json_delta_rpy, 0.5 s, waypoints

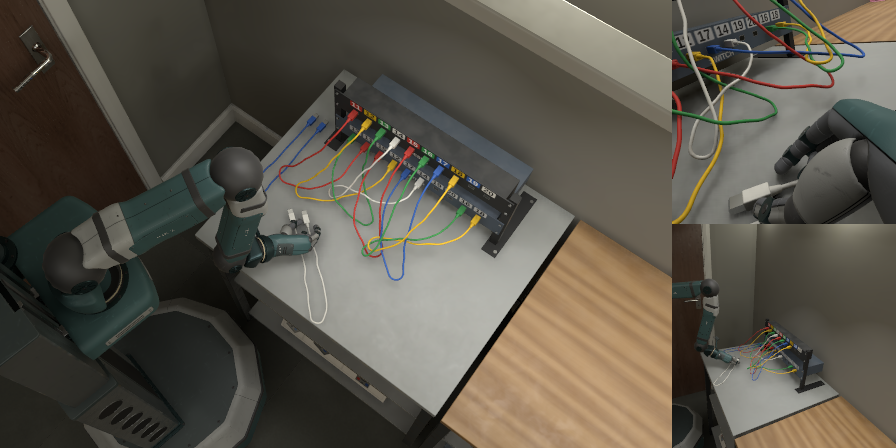R 518 -95 814, 70 36 -62, 46 -89 0, 15, tips 15 25 124, 15 68 125, 6 43 74. Base. Camera 129 -672 2480, 25 30 -92, 75 -66 -1

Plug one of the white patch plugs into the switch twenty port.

{"arm": {"position": {"x": 7.1, "y": 12.7, "z": -4.2}, "rotation": {"roll": 0.3, "pitch": 0.2, "yaw": 1.8}, "thumb": {"thumb_x": -0.9, "thumb_y": -0.5, "thumb_z": -0.1}, "index": {"index_x": -0.1, "index_y": 0.2, "index_z": 0.0}, "middle": {"middle_x": 0.0, "middle_y": 0.0, "middle_z": 0.1}}}
